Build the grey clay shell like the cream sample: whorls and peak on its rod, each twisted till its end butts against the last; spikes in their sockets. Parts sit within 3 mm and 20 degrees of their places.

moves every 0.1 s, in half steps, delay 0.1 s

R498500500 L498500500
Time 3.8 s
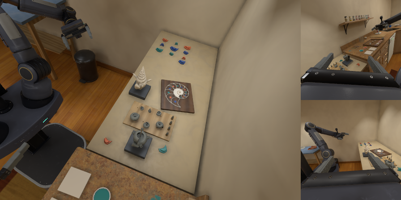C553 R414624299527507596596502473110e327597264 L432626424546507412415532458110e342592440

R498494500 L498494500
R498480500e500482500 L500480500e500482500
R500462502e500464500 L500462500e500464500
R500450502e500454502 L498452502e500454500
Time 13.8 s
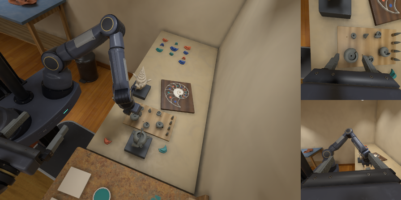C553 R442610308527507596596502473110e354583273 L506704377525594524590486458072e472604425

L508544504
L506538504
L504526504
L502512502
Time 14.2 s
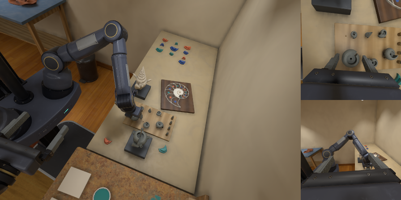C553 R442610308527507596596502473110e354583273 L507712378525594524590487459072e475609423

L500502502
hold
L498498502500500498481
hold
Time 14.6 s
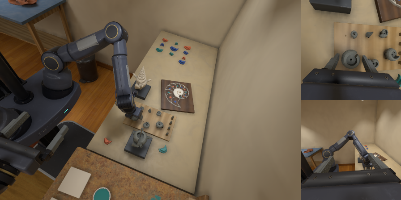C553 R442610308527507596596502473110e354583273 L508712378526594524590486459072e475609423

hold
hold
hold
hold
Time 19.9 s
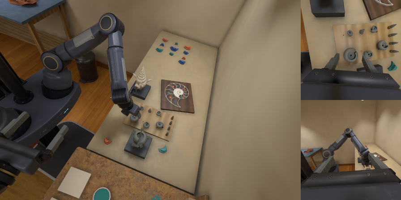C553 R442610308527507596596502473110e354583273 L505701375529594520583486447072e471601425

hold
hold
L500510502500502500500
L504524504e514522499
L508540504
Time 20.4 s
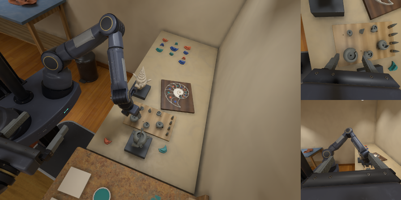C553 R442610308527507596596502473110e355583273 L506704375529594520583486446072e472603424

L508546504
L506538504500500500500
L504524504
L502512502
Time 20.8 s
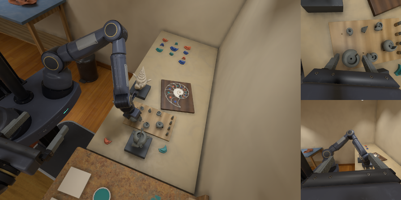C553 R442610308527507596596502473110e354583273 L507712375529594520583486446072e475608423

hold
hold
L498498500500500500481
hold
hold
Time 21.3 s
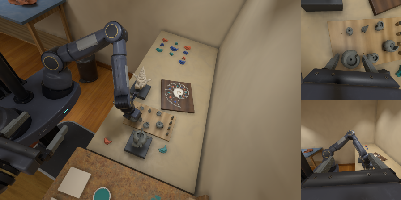C553 R442610308527507596596502473110e354583273 L507712375529594520583486446071e475609423

hold
hold
hold
L498482502500502500495
L500462500500504500500
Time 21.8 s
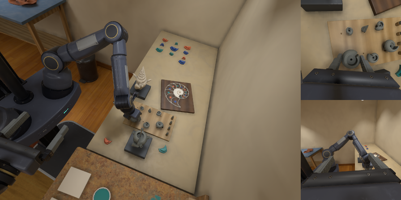C553 R442610308527507596596502473110e354583273 L507712375529594520583486446057e475608423

L502448494500516500500
L501444484500534500500
L505440476500554500500
L507434468498568500500e477474535
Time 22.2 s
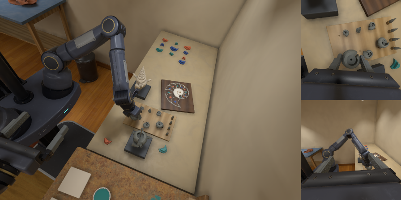C553 R442610308527507596596502473110e354583273 L508702373532594515572486432056e470601427

L505432466498572500500e477480539
L505432464498574500500
L505432464500576498500
L505432464500576498500
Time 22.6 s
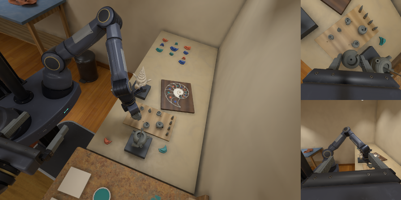C553 R442610308527507596596502473110e355583273 L509688365534594496528486405056e466597435

L503434466500576500500
L503430466500578500500
L501432466498576500500e509522526
L501434466498574500500e517530519
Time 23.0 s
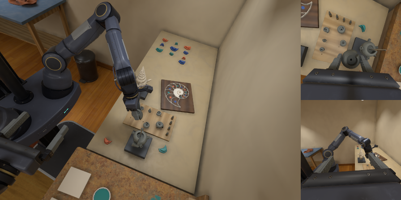C553 R442610308527507596596502473110e355583273 L510673358528594479473486405056e465599441

L499440470500570500500e520532507
L499446474500562498500
L497460480500544498500
L498472488500530500500
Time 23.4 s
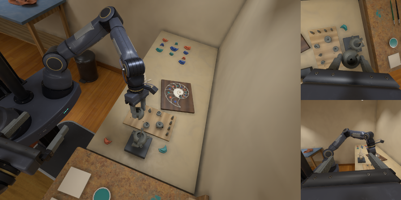C553 R442610308527507596596502473110e355583273 L510661351515594468433486427056e468604441

L498486494500516500500
hold
hold
hold
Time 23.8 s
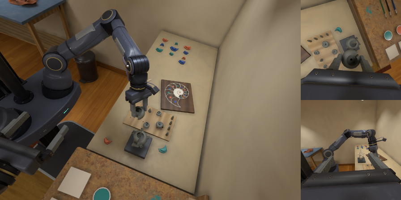C553 R442610308527507596596502473110e354583273 L510659350512594467426486434056e469605440

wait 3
L503500486
L509500468
L518502445
L523502433
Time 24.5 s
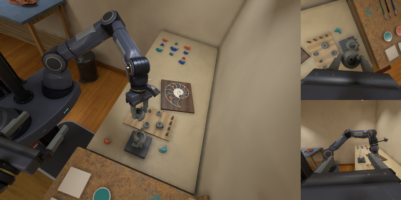C553 R442610308527507596596502473110e355583273 L512660346511594467426486434056e472606434

L520504441500498500500
L513508461
L505514484
L500520496
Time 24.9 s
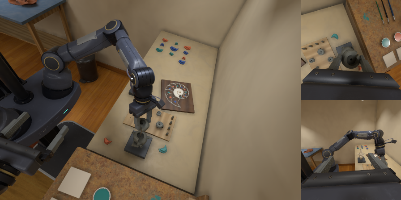C553 R442610308527507596596502473110e354583273 L516661335511594467426486434056e476610425

L498524502
L498532502
L498548502
L498564502
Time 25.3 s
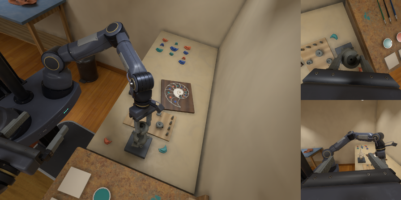C553 R442610308527507596596502473110e354583273 L516668334512594467426486434056e477612425

L498570502
L496570502
L496554502500504498500
L496536502500510500500
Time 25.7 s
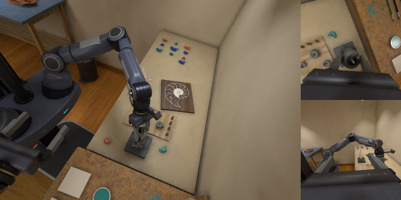C553 R442610308527507596596502473110e354583273 L516683334512594467426486434056e479618426

L496516502500524500500
L496506500500538500500
L496500500500544500500
L494500500500544500500
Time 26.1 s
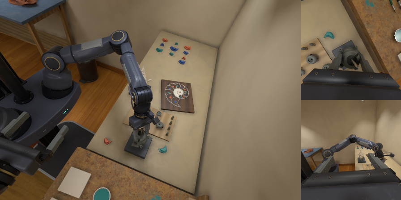C553 R442610308527507596596502473110e354583273 L515686334505594465414486450056e481623426

L496498502500534500500
L496498502500524500500
L496498502500512500500
L494498502500506500500
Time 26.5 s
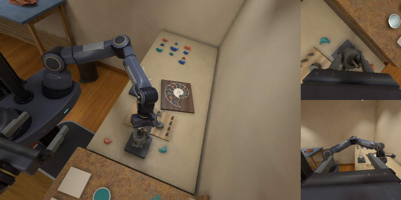C553 R442610308527507596596502473110e354583273 L515686334498594465406486469057e482626425

L496498502
hold
L496500502500502500514
L496500502500502500511
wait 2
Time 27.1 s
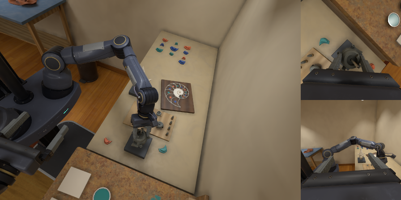C553 R442610308527507596596502473110e354583273 L515686334498594465406486470056e482626425

hold
L498498502500502500500
L500494502
L500482504
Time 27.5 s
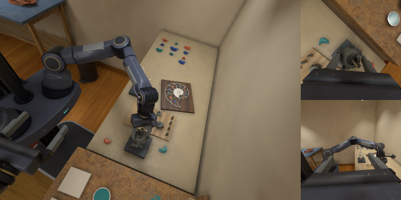C553 R442610308527507596596502473110e354583273 L515686334497594465405486471067e482626425

L500468510
L501458524500492500500
L503458538498482498500
L504478558496464496500e478472561
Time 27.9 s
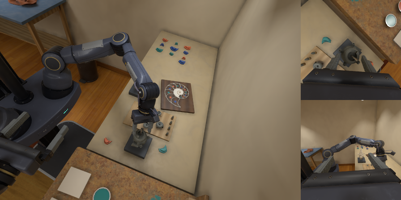C553 R442610308527507596596502473110e354583273 L516679338500593464407486465067e480622429

L507508574496446496497
L517528579496434494500
L531534577496430494500
L551540566496428494500
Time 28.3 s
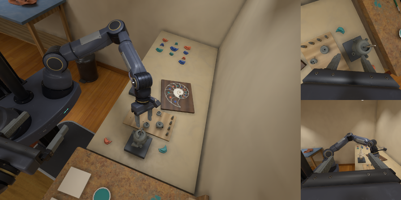C553 R442610308527507596596502473110e354583273 L520683354519592466431488429064e474614443

L566542553496428492500
L576544549494428492500
L576542545494432492497e513510475
L568544537496442494500
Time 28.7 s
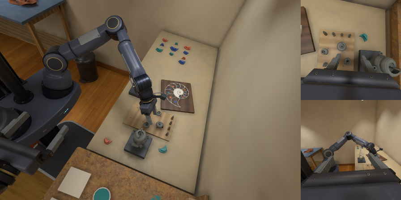C553 R442610308527507596596502473110e355583273 L535693365539589477474487404061e474613440

L553544524498456496500
L533538513500474496500
L514530503
L502514500
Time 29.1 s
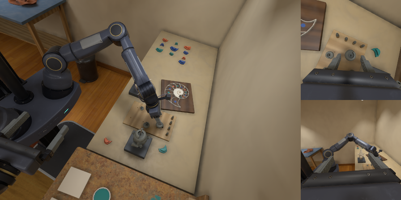C553 R442610308527507596596502473110e354583273 L544701368545588485495486401061e477617436

L498504498500500500500
hold
hold
hold
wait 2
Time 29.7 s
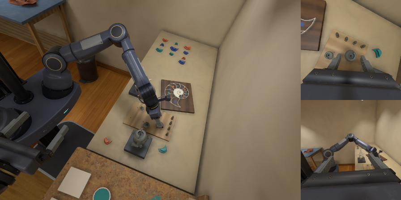C553 R442610308527507596596502473110e354583273 L544702367545588485495486401061e477618435

L502510500
L506522498
L510538494500498500500
L512544494
L508538494
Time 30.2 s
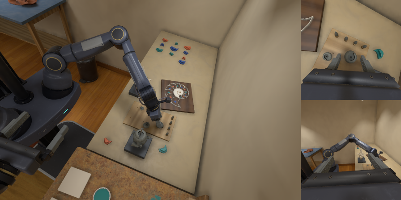C553 R442610308527507596596502473110e354583273 L545708366545588486496486401061e480622433

L506526498
hold
hold
L498498500
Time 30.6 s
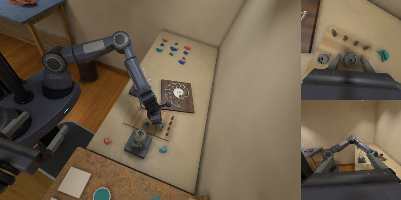C553 R442610308527507596596502473110e354583273 L547713366545588486496486401061e481625432

L498498500500500500481
hold
L498498500
hold
hold
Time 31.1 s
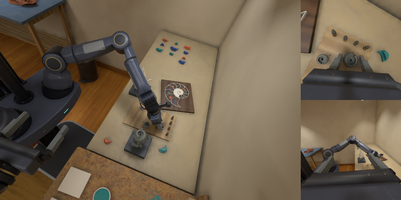C553 R442610308527507596596502473110e354583273 L547713366545588486496486401047e481625431

hold
hold
L498498500500500500494
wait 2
L498484500
L496466498500502500500
L488438488500512500500
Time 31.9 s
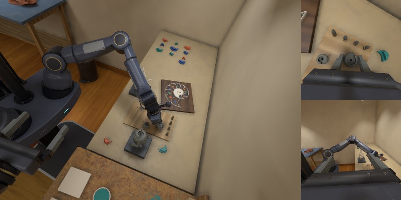C553 R442610308527507596596502473110e354583273 L547711365545588486496486401046e480623432

L477416477500524500500
L467404465500536500500
L460402458500544500500
L458402456498546500500e485478521
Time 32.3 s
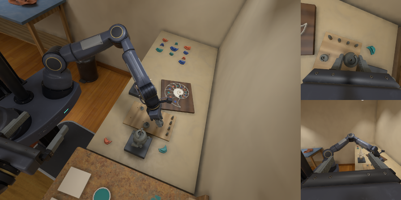C553 R442610308527507596596502473110e354583273 L542694360541588477477486404046e476615435

L456400456498546500500e489484516
L456400456500546500500e492488508
L456402456500546500500
L450414450500548500500
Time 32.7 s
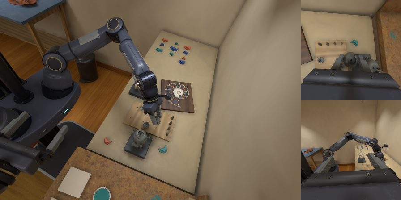C553 R442610308527507596596502473110e355583273 L532673350531588465446486417046e474611438

L444430444500550500500
L438458438500548500500
L440486440498544500500
L454506456498532500500
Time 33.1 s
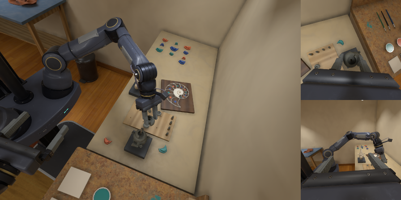C553 R442610308527507596596502473110e355583273 L521661339518588456421486440046e475612434

L471508475500518500500
L486504491500508500500
hold
hold
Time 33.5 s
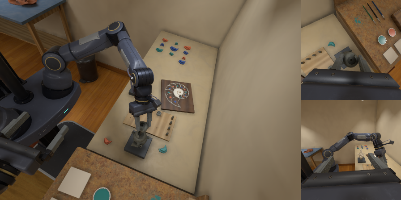C553 R442610308527507596596502473110e354583273 L516663334512588454414486451046e476614432

hold
hold
hold
L498498500
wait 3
L498508502
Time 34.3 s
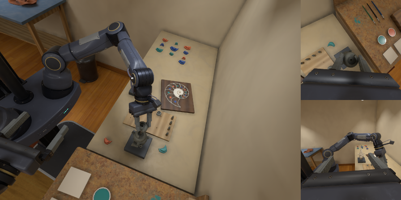C553 R442610308527507596596502473110e354583273 L516663333512588454414486451046e477614432

L498520502
L498532502
L498540502
L498556502
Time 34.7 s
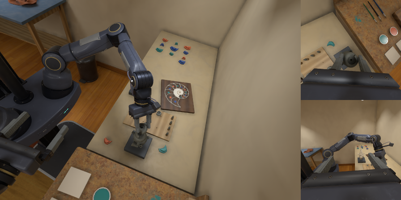C553 R442610308527507596596502473110e354583273 L516669334512588454414486451046e478616432

L500564502500502500500
L498552502500506500500
L498532502500510500500
L496516500500524500500
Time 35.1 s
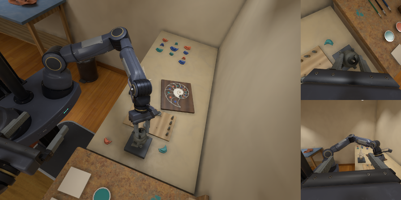C553 R442610308527507596596502473110e354583273 L516680333510588454412486454046e480622433

L496504500500536500500
L496500500500544500500
L494500500500544500500
L496500500500536500500
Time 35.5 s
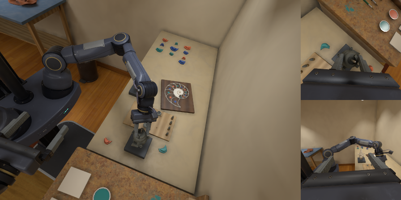C553 R442610308527507596596502473110e354583273 L515681333496588453403485482046e482629431

L496500500500524500500
L498500500500512500500
hold
hold
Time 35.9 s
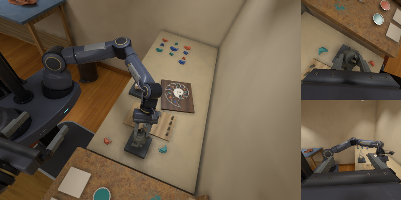C553 R442610308527507596596502473110e354583273 L515681333490588454401485493046e483631429

L498500502500500500514
L498500502500500500511
hold
hold
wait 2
